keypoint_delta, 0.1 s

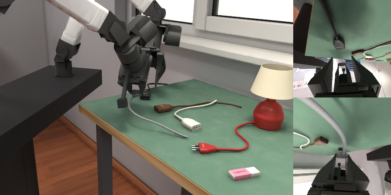R -24 289 855, 19 66 73, -97 -2 26, 34. L 10 295 970, -16 70 -70, 98 1 -21, 56. Camera 353, 1 34 94, 100 -3 0

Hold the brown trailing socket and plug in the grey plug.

R489487469512501490536501496 L528480465492495492481497511
